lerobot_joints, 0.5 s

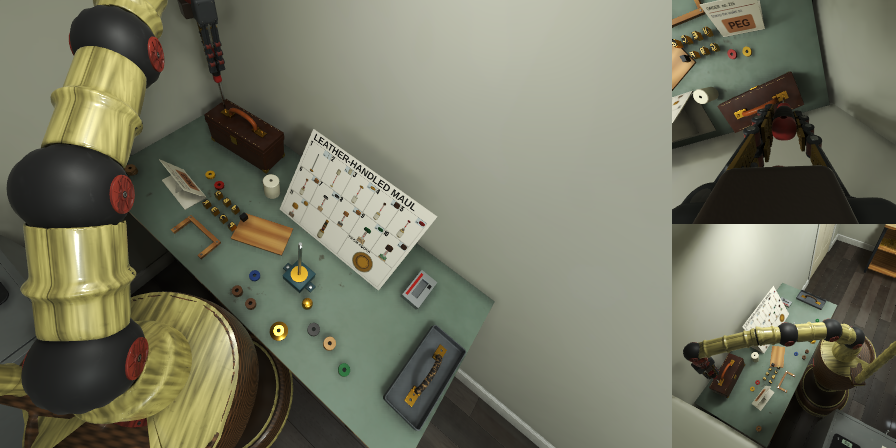R joints -13 51 18 27 0 84 -125, 829 185 310, -1 0 -100, 68 74 0, 31. Torso joints 237. Base. Camera 54 -276 886, 50 0 -87, 20 -97 12
{"j1.pos": -12.9, "j2.pos": 50.6, "j3.pos": 18.2, "j4.pos": 26.6, "j5.pos": 0.4, "j6.pos": 84.4, "j7.pos": -124.5, "grip.pos": 23, "t1.pos": 236.7, "forward.pos": 0.0, "left.pos": 0.0, "turn_left.pos": 0.0}

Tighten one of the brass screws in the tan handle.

{"j1.pos": -12.9, "j2.pos": 49.8, "j3.pos": 19.5, "j4.pos": 27.9, "j5.pos": 0.4, "j6.pos": 82.6, "j7.pos": -112.5, "grip.pos": 16, "t1.pos": 236.7, "forward.pos": 0.0, "left.pos": 0.0, "turn_left.pos": 0.0}
